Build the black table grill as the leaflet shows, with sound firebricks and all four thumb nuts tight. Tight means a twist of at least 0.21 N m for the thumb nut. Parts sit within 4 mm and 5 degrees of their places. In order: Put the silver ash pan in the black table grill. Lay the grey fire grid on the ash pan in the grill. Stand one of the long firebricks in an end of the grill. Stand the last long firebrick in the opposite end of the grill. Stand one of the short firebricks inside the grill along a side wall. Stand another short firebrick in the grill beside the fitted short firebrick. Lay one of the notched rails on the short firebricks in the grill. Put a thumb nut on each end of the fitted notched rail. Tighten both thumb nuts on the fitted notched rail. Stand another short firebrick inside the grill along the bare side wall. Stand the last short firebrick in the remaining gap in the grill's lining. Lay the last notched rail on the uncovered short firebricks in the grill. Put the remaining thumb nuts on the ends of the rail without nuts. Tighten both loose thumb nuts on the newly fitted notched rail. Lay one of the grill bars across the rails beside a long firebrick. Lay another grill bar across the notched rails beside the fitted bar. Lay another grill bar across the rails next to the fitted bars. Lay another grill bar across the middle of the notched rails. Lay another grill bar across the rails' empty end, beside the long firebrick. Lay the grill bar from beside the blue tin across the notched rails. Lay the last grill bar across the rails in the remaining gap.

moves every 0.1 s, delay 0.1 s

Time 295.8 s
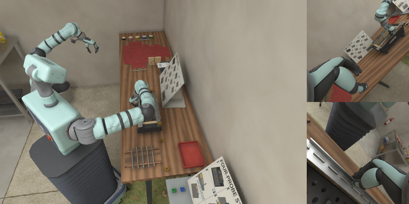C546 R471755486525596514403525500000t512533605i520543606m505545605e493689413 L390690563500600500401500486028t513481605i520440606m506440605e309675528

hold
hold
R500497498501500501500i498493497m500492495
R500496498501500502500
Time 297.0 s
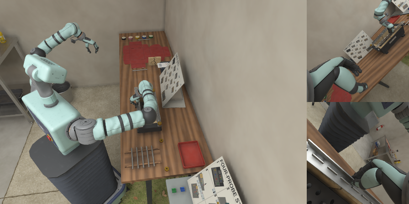C546 R472750485511597521401511500000t513533605i520543606m507545605e495691408 L390690563500600500401500486028t513481605i520440606m506440605e309675528

R500493498502500504500e501499498
hold
R500496498
R500497498500500500500
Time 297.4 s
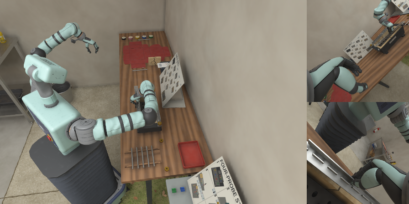C546 R472748485506597522400506500000t513533605i520543606m507544605e496691406 L390690563500600500401500486028t513481605i520440606m506440605e309675528

hold
hold
R499496498
R499495498
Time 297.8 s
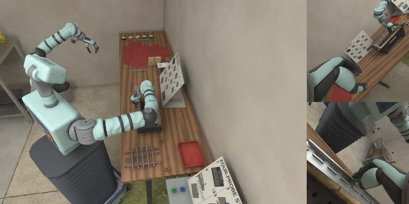C546 R472748485506597522400506500000t513533605i520543606m507544605e496691406 L390690563500600500401500486028t513481605i520440606m506440605e309675528

R499496498
R499499498
R499501498
R498500499
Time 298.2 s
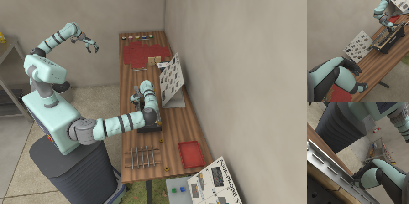C546 R471748485506597522400506500000t513533605i520543606m507544605e496691406 L390690563500600500401500486028t513481605i520440606m506440605e309675528

R498499500
R500499501t505522490i499494497m498491495
hold
R501497499
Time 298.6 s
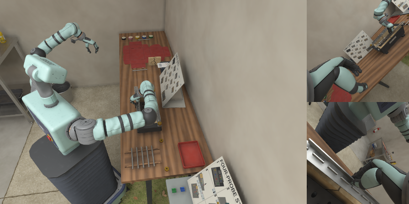C546 R471749485506597522400506500000t513533605i520543606m507544605e496692407 L390690563500600500401500486028t513481605i520440606m506440605e309675528

R501497498
R501498497
R499499497
R498500498500500499500
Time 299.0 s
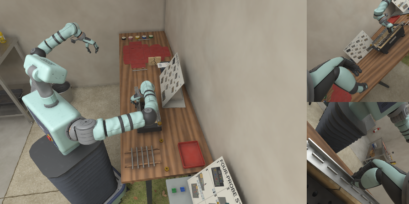C546 R472749485506597522400506500000t513533605i521542606m507544605e496692407 L390690563500600500401500486028t513481605i520440606m506440605e309675528

R497504500498501495500
R497508501496502491500
R498508501495501493500
R499506501495501497500
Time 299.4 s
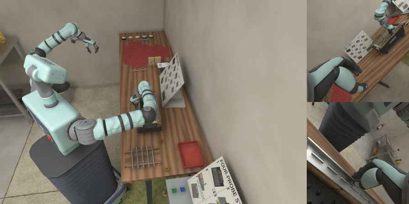C546 R471753486514597518401514501000t513533605i521542606m507544605e495691409 L390690563500600500401500486028t513481605i520440606m506440605e309675528

R500502500
hold
hold
hold
R501499498502500502500
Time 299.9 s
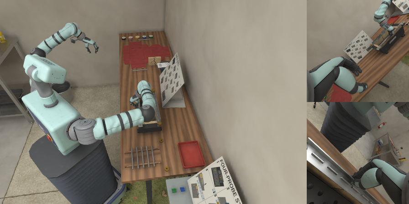C546 R471754486516598514401516501000t513533605i521542606m507544605e494692412 L390690563500600500401500486028t513481605i520440606m506440605e309675528

R501498498503500503500
hold
hold
R500498498501500500500
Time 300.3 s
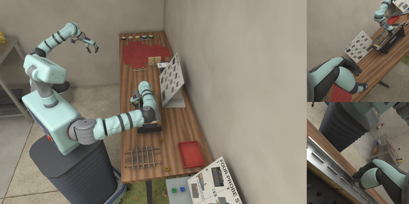C546 R471754486513598517401513502000t513533605i521542606m507544605e494693411 L390690563500600500401500486028t513481605i520440606m506440605e309675528

hold
hold
hold
R500499498500500500500t506522490i498495498m497490495
hold
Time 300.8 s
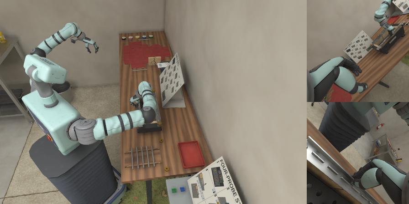C546 R471754486513598517401513502000t513533605i521542606m507544605e494693410 L390690563500600500401500486028t513481605i520440606m506440605e309675528

R501498499
R501498499m499492496
hold
hold
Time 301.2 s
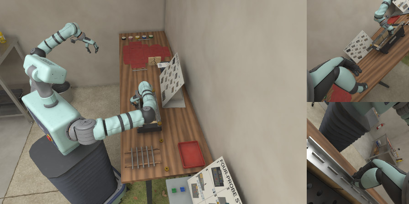C546 R471754486513598517401513502000t513533605i521542606m504545605e494693411 L390690563500600500401500486028t513481605i520440606m506440605e309675528

hold
R500500499502500503500
R501501499503500506500
R501502498
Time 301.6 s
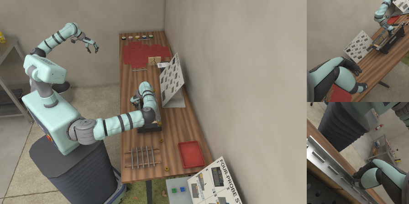C546 R471754486510598518400509502000t513533605i521543606m504545605e494693410 L390690563500600500401500486028t513481605i520440606m506440605e309675528

hold
R499499499500500500500
R499498499
R499498498
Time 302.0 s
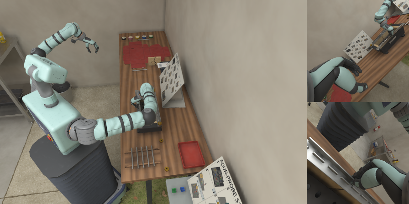C546 R472756487507598519400507502000t513533605i521543606m504545605e494696410 L390690563500600500401500486028t513481605i520440606m506440605e309675528

R499498498
R500500499499500500500
R500501499
R499500499499500500500t504522490i498494497
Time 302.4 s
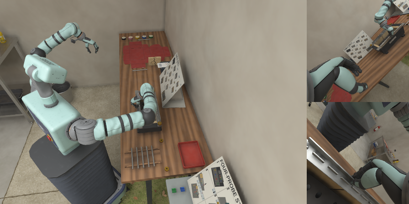C546 R472757487507598518400507501000t513533605i521543606m504545605e494696410 L390690563500600500401500486028t513481605i520440606m506440605e309675528

hold
hold
R500497498
R500498498500500499500
R499500498499500497500
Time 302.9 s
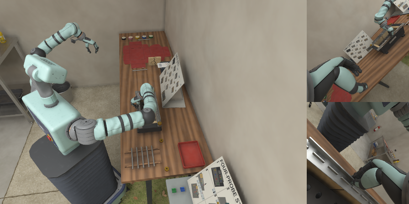C546 R472757487507598517400507501000t513533605i521543606m504545605e494696411 L390690563500600500401500486028t513481605i520440606m506440605e309675528

R498501499499500496500
R498501499499500497500
R498500498
hold
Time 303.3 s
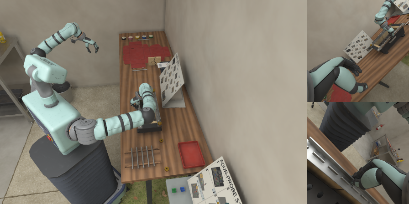C546 R471759487511598515401511501000t513533605i521543606m504545605e493696412 L390690563500600500401500486028t513481605i520440606m506440605e309675528

hold
R499500498t504517494i498496499m500494497
Rt501506498i499499500m500498499e499498503
R498499498t500499500i500501500m500501500
Ri501502500m500502500
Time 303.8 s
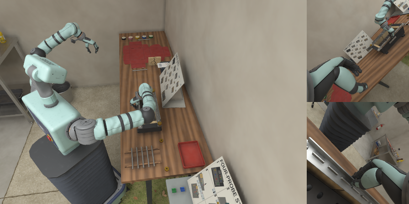C546 R471759486512598515401511501000t512532605i520543606m504545605e493695412 L390690563500600500401500486028t513481605i520440606m506440605e309675528

R498499499t501499499i500503500m500503500
Rt501499499i500504501m500503500
R499497498t501497499i501509501m500506500
R499493498t501496499i500510500m500506500
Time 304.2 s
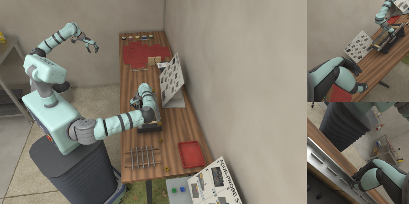C546 R470759486512598515401511501004t512528605i519542606m504548605e493695412 L390690563500600500401500486028t513481605i520440606m506440605e309675528

R500485498t501496499m501503500
R500479498t500498500i500508500
R500484498t500501500i500503499m501500500
hold
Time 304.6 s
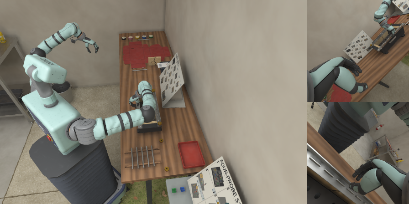C546 R470753486512598515401512501015t513525604i520553606m505552605e494692412 L390690563500600500401500486028t513481605i520440606m506440605e309675528

R500498499i500499499
hold
R500498499499500501500t500497500i500504500m500504500
R500493499496500503500t500491500i500509500m500509500
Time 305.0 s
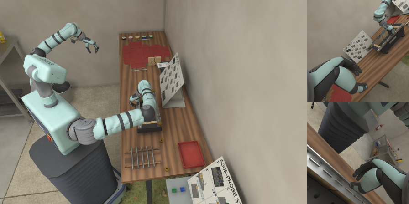C546 R470752486511598515401511501013t513526604i520552605m505552605e494691412 L390690563500600500401500486028t513481605i520440606m506440605e309675528

R501486499492500506500t500487500i500513500m500513500
R501481500491501507500
R501481501491501507500e492500515
R500488500e495504510
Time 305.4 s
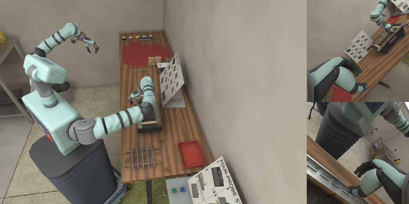C546 R470746487503600504400503501037t513515604i520564605m505564605e492690416 L390690563500600500401500486028t513481605i520440606m506440605e309675528

R500495498498500501500
hold
hold
hold
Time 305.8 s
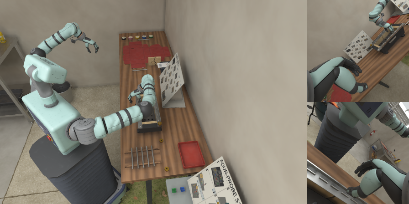C546 R470744486500600500400500501040t513513604i520565605m505566605e491690418 L390690563500600500401500486028t513481605i520440606m506440605e309675528

hold
R500500499
hold
hold
hold
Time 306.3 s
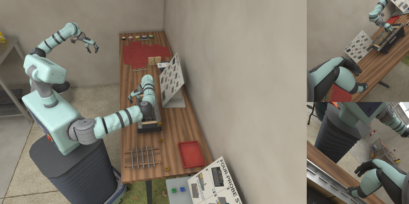C546 R470745487500600500400500501040t513513604i520565605m505566605e491690418 L390690563500600500401500486028t513481605i520440606m506440605e309675528

B500500498
B500500489
B500500477
R500499498 B500500465
B499501455
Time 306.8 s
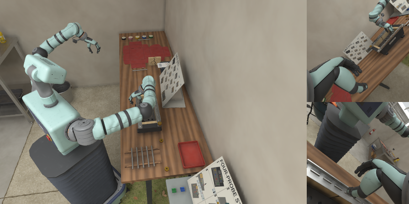C546 R473745483500600500400500505040t513513604i520565605m505566605e491690414 L395690562500600500401501490028t513481605i520440606m506440605e313675531

B499501445
B500501437
B500501431
B499500427
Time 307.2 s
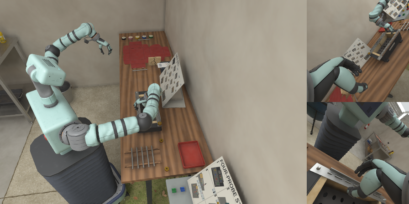C546 R482745466500600500402500521040t513513604i520565605m505566605e489690394 L419690557500600500400500506028t513481605i520440606m506440605e333675539

B499500425
B499501425
B500501427
B500501431
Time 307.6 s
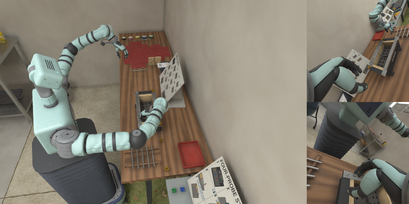C546 R492745440500600500409500542040t513513604i520565605m505566605e482690369 L451690542500600500404500529028t513481605i520440606m506440605e362675545

B499501437
B499501444
B500500454
B500500465
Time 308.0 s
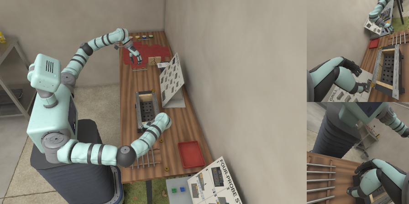C546 R494745417500600500419500559040t513513604i520565605m505566605e471690349 L474690525500600500412500547028t513481605i520440606m506440605e388675545

B500500477
B500500488
hold
hold
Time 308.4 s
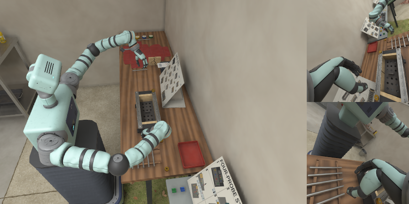C546 R494745407500600500424500565040t513513604i520565605m505566605e465690341 L483690517500600500416500554028t513481605i520440606m506440605e398675543

hold
hold
hold
R505504494500506500500e499508497 L503506488500499500500t500501500m499499500
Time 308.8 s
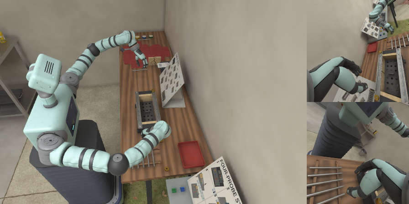C546 R494745407500600500424500565040t513513604i520565605m505566605e465690341 L482690517500600500416500554028t513481605i520440606m506440605e398675543

R511510489500513500500e497516491 L508516477500497500500t500506500i500494500m499494500
R517516484500519500500e495523488 L512523468500495500500
R521522480500523500500 L514528462500494500500
R522526479500527499500 L514531460500492500500
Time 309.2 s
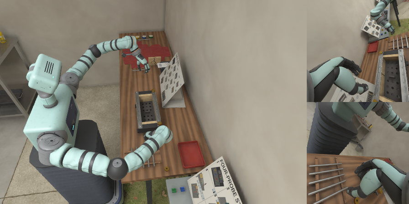C546 R499749404499600499437500578040t513513604i520565605m505566605e464696338 L486697509500600500413500550036t513485605i520436606m505436605e401677543

R522526479500529499500 L514531460500490499500
R521526480501530499500 L514530460500490499500
R522527480501530499500 L514531460500490500500
R522527480500530499500 L515531461500490500500
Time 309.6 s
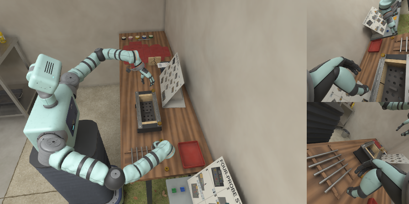C546 R509762395499600500475500597040t513513604i520565605m505566605e461703330 L493711492500600500407500537040t513487605i520434606m505434605e411683539

R522527480500530499500 L515532461500490499500
R521527481500529499500 L515532461500490499500
R519526483500527499500e497508499 L514532461500490499500
R513523488500523498500 L514532462500490499500
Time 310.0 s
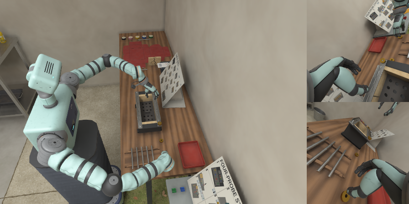C546 R519774386499600500520500598040t513513604i520565605m505566605e458709327 L500726475500600500403500523040t513487605i520434606m505434605e423690531

R508518493500518498500 L514533463500490499500
R503509497500510499500 L514533464500490499500
L514534464500490499500
L513535465500490500500
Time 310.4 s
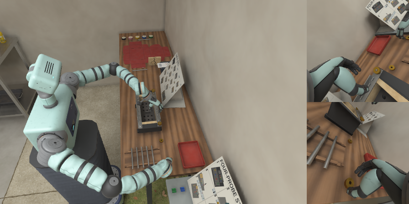C546 R524783383500600501545500589040t513513604i520565605m505566605e457711327 L507741458500600500400500508040t513487605i520434606m505434605e435698517

L512537466500490500500
L512539468500490499500
L511541472500490499500
L508545478501491499500
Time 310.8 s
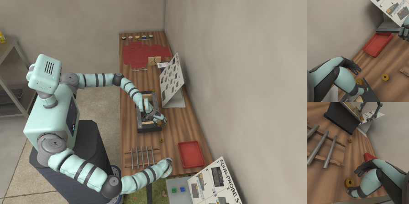C546 R524783383500600500545500589040t513513604i520565605m505566605e457711326 L513758443499600500400499493040t513487605i520434606m505434605e443708500

L505546485501492499500
L502542492500493499500
R498498501 L500533498500494499500
L499519502500497499500
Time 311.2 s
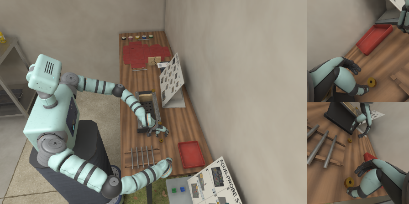C546 R524783382500600500545500589040t513513604i520565605m505566605e457711326 L517777435499600500402499481040t513487605i520434606m505434605e443718485

hold
hold
L498499501
hold
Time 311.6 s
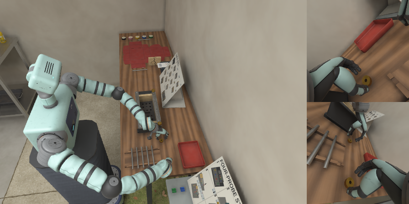C546 R524783383500600500545500589040t513513604i520565605m505566605e457711326 L517782435500600500402500478040t513487605i520434606m505434605e443720483

hold
L499498501
R498497502499501500500
hold
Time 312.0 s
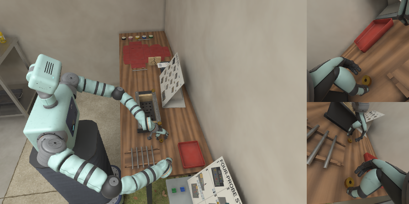C546 R524783383500600500546500589040t513513604i520565605m505566605e457711326 L517783435500600500402500478040t513487605i520434606m505434605e443721483

R499498501
hold
hold
R498504500 L499505501
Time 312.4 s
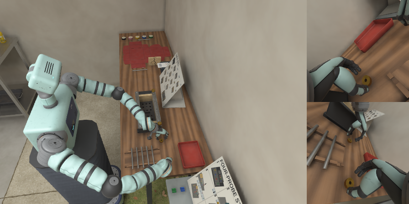C546 R524783383500600500546500589040t513513604i520565605m505566605e457710327 L517783435500600500402500478040t513487605i520434606m505434605e443721483

R498511500t500502500i500498500m500498500 L499511501t500498500i500503500m500503500
R499513500t500504500m500499500 L499513500t500494499m500502499
R499512500t500502500m500498500 L499512500t500498500m500502500
R499506501t500503500i500499500 L499506500
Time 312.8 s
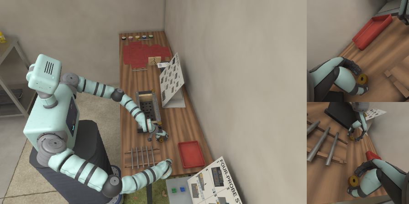C546 R524788383500600500546500589036t513515604i520564605m505564605e457713328 L517788435500600500402500478035t513484604i520436606m505436605e442722481

R498501501t500507500i500497500m500497500 L498501501
Rt500499500i500499500m500499500
Rt500501500i500498500m500498500 Lt500498500i500504500m500503500
Rt500503500i500493500m500494500 Lt500492500i500509500m500508500
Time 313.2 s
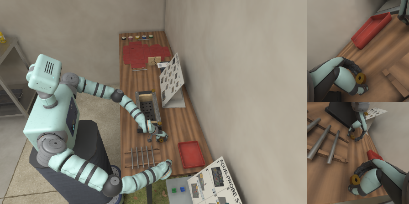C546 R524789383500600500546500589031t513518604i520562605m505562605e457715329 L517789435500600500402500478035t512485604i520437606m505436605e442723480

Rt500508500i500490500m500489500 L499498501t500493500i501507500
Rt500502500i500499500m501500500 Lt500495499i500503499m500503499
Rt500506499i500499499m500499499 Lt501491498i500504498m500503498
Rt501510498i499498499m500499499 Lt501490497i499505498m500504498
